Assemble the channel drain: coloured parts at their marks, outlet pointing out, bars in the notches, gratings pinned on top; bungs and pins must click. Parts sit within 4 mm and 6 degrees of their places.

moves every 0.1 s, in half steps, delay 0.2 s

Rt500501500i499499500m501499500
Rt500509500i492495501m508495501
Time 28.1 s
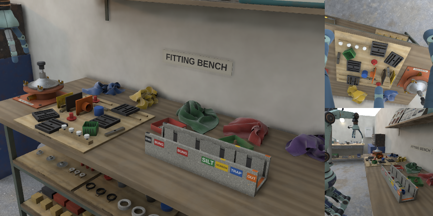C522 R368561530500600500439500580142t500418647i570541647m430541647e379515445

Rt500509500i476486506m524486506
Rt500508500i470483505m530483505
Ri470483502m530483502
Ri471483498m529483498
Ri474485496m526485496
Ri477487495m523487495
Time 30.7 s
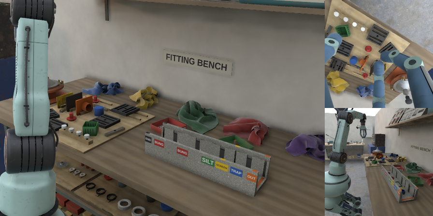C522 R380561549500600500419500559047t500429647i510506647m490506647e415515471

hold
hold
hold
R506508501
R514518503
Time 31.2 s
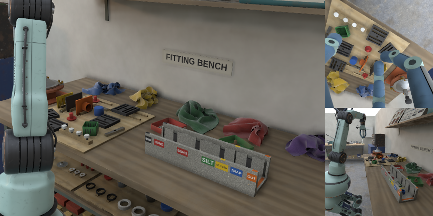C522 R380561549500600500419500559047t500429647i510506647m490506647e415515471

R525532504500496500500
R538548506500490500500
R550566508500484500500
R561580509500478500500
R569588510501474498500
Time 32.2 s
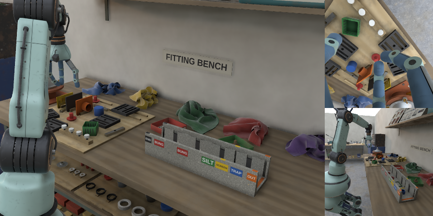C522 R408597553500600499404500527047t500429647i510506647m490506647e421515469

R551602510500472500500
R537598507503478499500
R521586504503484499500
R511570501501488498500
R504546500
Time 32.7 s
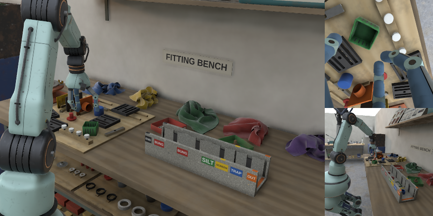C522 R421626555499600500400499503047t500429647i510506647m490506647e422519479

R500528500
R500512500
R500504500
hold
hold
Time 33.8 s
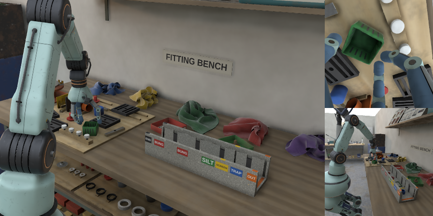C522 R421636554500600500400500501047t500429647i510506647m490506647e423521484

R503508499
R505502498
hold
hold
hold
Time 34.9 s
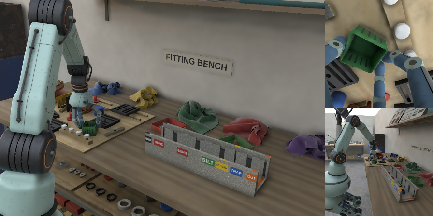C522 R422639554500600500400500501041t500439647i510508647m490508647e423522486

Rt500515498i501493499m499493499
Rt500515499i500491498m499491498
Rt500515501i500488497m500488497
hold
hold
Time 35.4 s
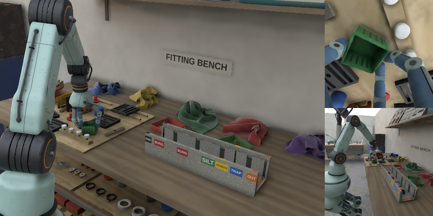C522 R422639554500600500400500501041t500441645i510508647m490508647e423522486

hold
R500496500
R502486501e499488502
R502470501e498470504
R501458503e499458502
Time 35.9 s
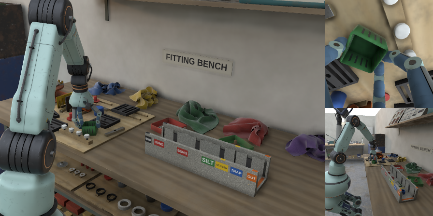C522 R422638554500600500400500501041t500440646i510507647m490507647e423521485

R501448503e499456497
R500450500e499456497
R500454500e498456499
R501458503e498456504
R501460503e498456504
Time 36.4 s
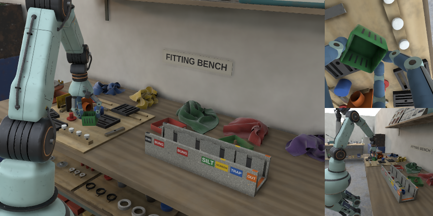C522 R422624555500600500400500501041t500440646i510507647m490507647e423509485

R500458500e498454504
R500462500e497454505
R500462500e498452508
R499474497e497454514
R497488496e497468514
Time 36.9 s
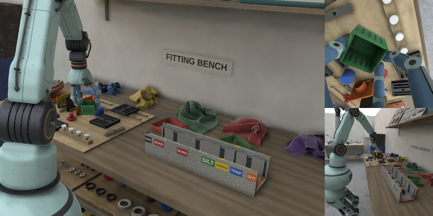C522 R422613555500600500400500501041t500440646i510507647m490507647e422496486

R496500498
hold
R497496496500500500500
hold
hold
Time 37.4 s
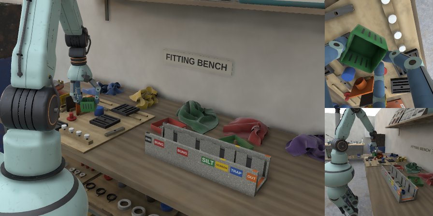C522 R422612554500600500400500501041t500440646i510507647m490507647e422492488

R512500499
R521498490
R540496480500504500500
R559496472500506500500
R579496464498510499500
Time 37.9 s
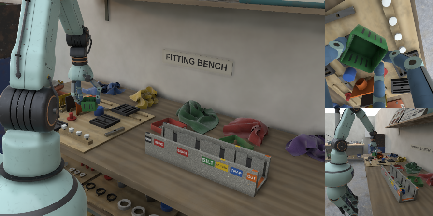C522 R425611553500600500400500502041t500440646i510507647m490507647e424491486

R594496456499512497500
R604496450501514498500
R608496447500516500500
R610496448498516499500
R611494449499518497500
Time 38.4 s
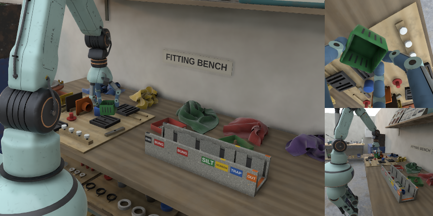C522 R452610539499600500401499514041t500440646i510507647m490507647e430489479

R609494450499518497500
R611496449499518497500
R610496448499520497500
R610496448499520497500
R612496447499520497500
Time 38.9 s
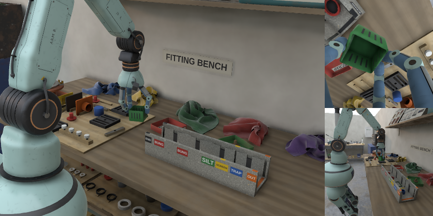C522 R480609526499600500404499529041t500440646i510506647m490507647e439490475

R614498448498520499500
R611498449498518499500
R611500449499518497500
R611502449499518497500
R611506449499516497500
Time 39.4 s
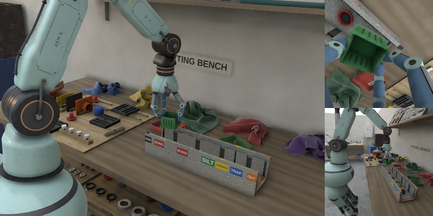C522 R513609510500600500412500548041t500440646i510506647m490507647e453494474

R606510451499514497500
R597514455498512499500
R579520464500510500500
R556528475501506498500
R529528488
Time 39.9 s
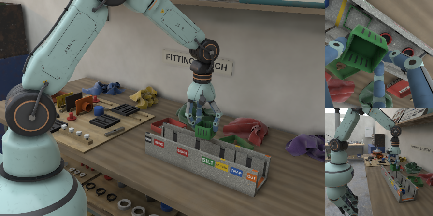C522 R540612497499600500419499559041t500440646i510506647m490507647e470504473

R508524497
R500512500
hold
hold
R499510497
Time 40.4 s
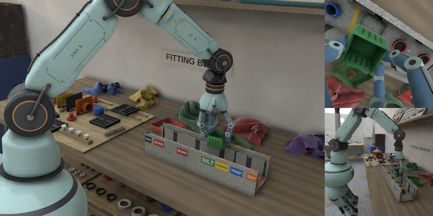C522 R543617496500600500420500559041t500440646i510506647m490506647e474507473

R498522495
R498542495503500504500
R499558497504500505500
R503562499
R502556501504500502500
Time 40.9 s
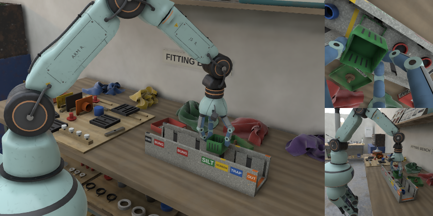C522 R543626495498600502420498559041t500440646i510506647m490506647e477511473

R499542502
R500528500
R500520500
R500518500
R500510500
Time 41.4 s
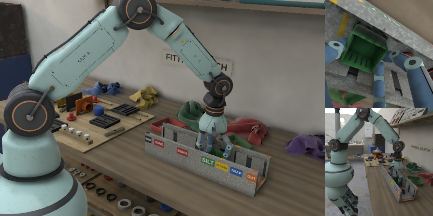C522 R543637495497600503420496559041t500440646i510506647m490506647e482516474

hold
hold
hold
R500494500
R500488500
R500486500
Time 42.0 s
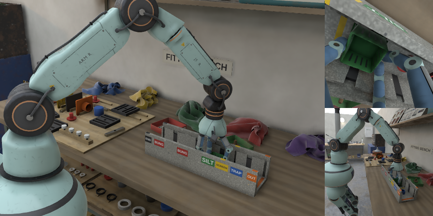C522 R543638495497600503420496559041t500440646i510506647m490506647e482516474

R500486500
hold
hold
hold
R504500509498502504500
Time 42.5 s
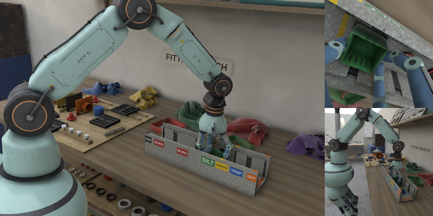C522 R543635495497600503420496559041t500440646i510506647m490506647e481515474

R507502517497502505500
R504512513498502504500
R503520504
R501532503t500505501i498500499m497499500
R503536504t500507502i497500499m495499501
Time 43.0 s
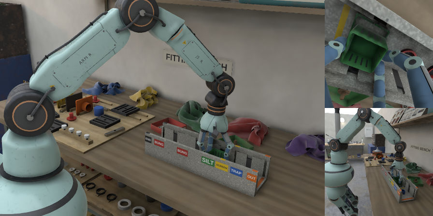C522 R544636497495600503420495560040t500439646i512506647m492506646e483517475

R504536505t500510502i495499498m492498501
R504534506t500512501i496497498m489495501
R503534508t500513500i496494498m486491502
R504536509t500512499i497491497m483488502
R506538510
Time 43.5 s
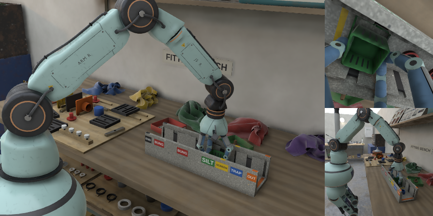C522 R544637496498600506420494560039t500441647i509509647m493509646e484518474

R508540511t500501500i502496500m497496501
Rt500501500i503494500m495493501
Rt500503500i503492500m492490502
Rt500506500i502491498m485486502
Rt500509500i500491497m480485502
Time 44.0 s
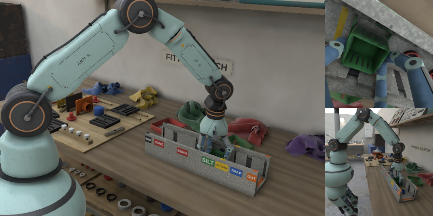C522 R544638497498600508420494559040t500439646i511507647m496509645e484518474

R505538507t500511500i497492497m477486502
R505530507
R506522505484502505500
R503512504484502501500
R500502500
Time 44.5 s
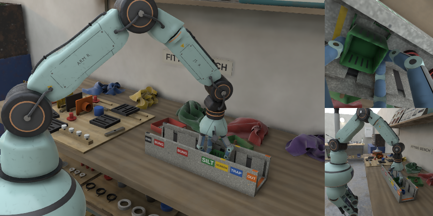C522 R544638497498600507419494559040t500439646i511506647m492507647e483517474

R496498495488502501500t500505501i501501501m499500500
R495496493491502500500t500509501i503502501m501501499
R495496493494502499500t500513502i505502502m505502498
Rt500515501i505499501m505499497
Rt500515500i504495500m504495497
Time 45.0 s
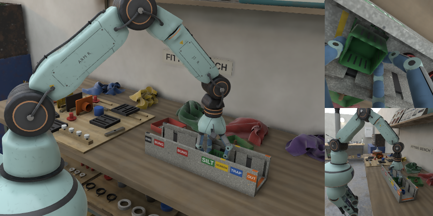C522 R543637495500600501420499559042t500441647i511509647m490509647e481515475

Ri501491498m502489497
R500502500
hold
Rt500499499i496495498m496494500
R499502497t500499499i494493498m494490501
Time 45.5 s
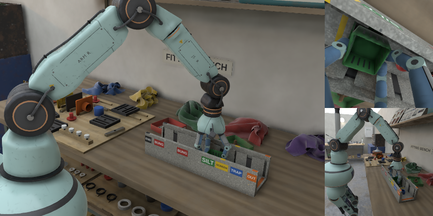C522 R542637495499600500420499560041t500443647i513509648m492510646e481515475

Rt500500498i492491496m493487500
Rt500505499i493491496m495488500
Rt500511500i497492497m499491499
Rt500517502i502495499m504496498
R499500502500496500500
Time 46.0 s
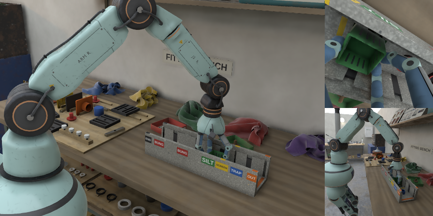C522 R542637495499600500420500560042t500435645i505503645m484501648e481515475

R496500503504488500500
R496502500504488500500
R496506498503494499500
R498508499
R500508500
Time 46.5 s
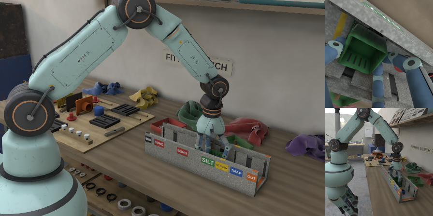C522 R542637495500600502416498554041t500439646i508506646m487505648e481515475

R500508500t500506501i504500501m504501498
R498508499t500510501i505500501m506502497
R499510497t500513500i507500501m506502496
R497510496t500515500i507498501m505499497
R496510495t500516499i506495500m501496498
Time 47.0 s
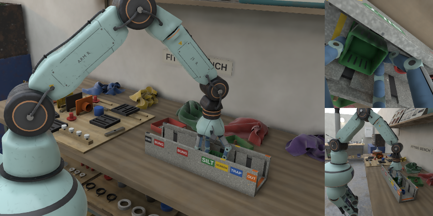C522 R542638495500600502416499554041t500440647i510508647m492508646e481515475

Rt500515500i505492500m498492500
hold
Rt500500501i499496500m496495502
Ri498494499m495492502
R495506497i498492499m493490502
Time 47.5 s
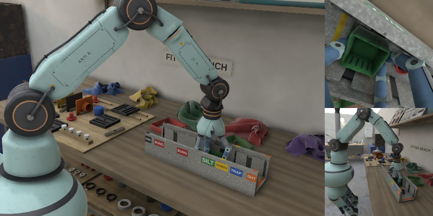C522 R542638495500600502416499554040t500441646i510508647m492509646e482516475

R497500496t500506500i501491499m495490501
R504498497500506500500t500511500i504491499m497491499
R512498499497514501500t500515499i507492499m501494497
R513500502496514500500
R506500501498508499500
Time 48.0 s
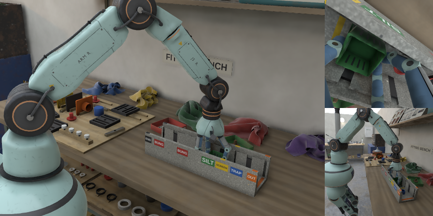C522 R542638494499600501418499557041t500437646i508505647m487504648e482516475

hold
hold
hold
hold
hold
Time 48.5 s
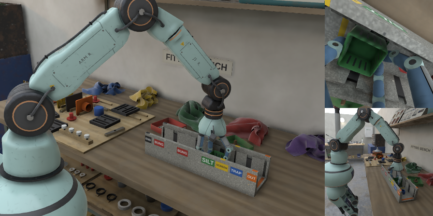C522 R543638494499600500421499561041t500438646i510505646m489505647e482516475

R501498503
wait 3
R496500500501498503500
R494500499503496504500
R496502500
hold
